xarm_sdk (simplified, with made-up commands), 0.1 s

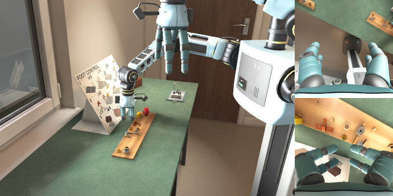R 543 -251 55, 3 -1 -100, 1 100 -1, 24, tips 19 -20 109, 19 20 109, -19 20 109, -19 -20 109. L 468 187 452, 0 0 -100, 0 -100 0, 112, tips 19 66 131, 19 -66 131, -19 -66 131, -19 66 131. Base. Camera 629 797 617, -16 -91 -39, -99 16 2
right.set_servo_cartesian([542.7, -251.0, 55.4, -179.7, 1.9, 179.6])
right.set_gripper_position(183)
right.move_thumb(18.6, -19.9, 109.5)
right.move_index(18.6, 20.4, 109.1)
right.move_middle(-18.6, 20.5, 108.9)
right.move_ring(-18.6, -20.1, 108.8)
left.set_servo_cartesian([468.4, 187.3, 452.3, -179.9, 0.1, 0.0])
left.set_gripper_position(850)
left.move_thumb(18.6, 66.1, 131.0)
left.move_index(18.6, -66.1, 131.0)
left.move_middle(-18.6, -66.1, 131.0)
left.move_ring(-18.6, 66.1, 131.0)
base.move(0.0, 0.0, 0.0)

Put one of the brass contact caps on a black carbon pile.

right.set_servo_cartesian([542.7, -251.0, 39.7, -179.8, 1.9, 179.4])
right.set_gripper_position(184)
right.move_thumb(18.6, -20.0, 109.8)
right.move_index(18.6, 20.1, 108.8)
right.move_middle(-18.6, 20.1, 108.4)
right.move_ring(-18.6, -20.6, 109.2)
left.set_servo_cartesian([468.4, 187.2, 452.2, -180.0, 0.1, 0.0])
base.move(-0.2, 0.1, 0.0)
